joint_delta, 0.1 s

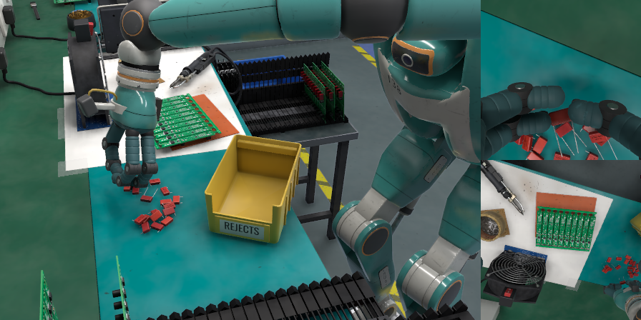R joints 19 134 37 103 -44 98 130, 393 -288 338, 0 0 -100, 0 100 0, 126, tips 0 -75 146, 12 74 147, -12 74 147. L joints 129 4 -104 36 -85 73 -29, 655 -106 52, 36 15 -92, 4 -99 -14, 7, tips 0 14 129, 12 -6 129, -12 -15 131. Torso joints 356. Camera 864 514 539, -46 -67 -58, -82 57 0

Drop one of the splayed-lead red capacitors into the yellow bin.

L506512504519503503497496t500497499i500500500m500504498
